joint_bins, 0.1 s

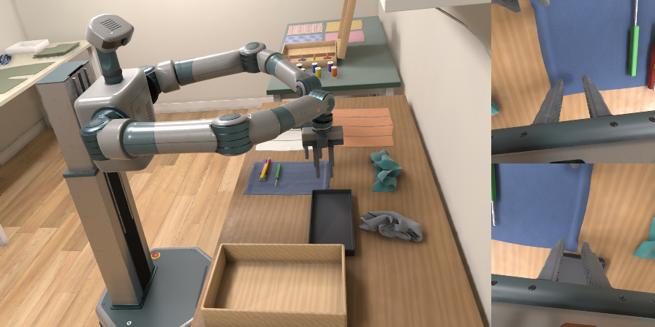R joints 95 17 -100 68 98 -84 -37, 735 -96 63, 0 0 -100, 100 -6 0, 32. L joints 96 14 -100 74 97 -83 -35, 702 44 58, 1 0 -100, -100 7 -1, 36. Torso joints 606. Base. Camera 711 -1421 895, -15 85 -50, 99 10 -13

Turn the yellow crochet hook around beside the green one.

128 132 128 131 128 127 127 64 129 131 128 142 126 129 137 73 128 128 128 128
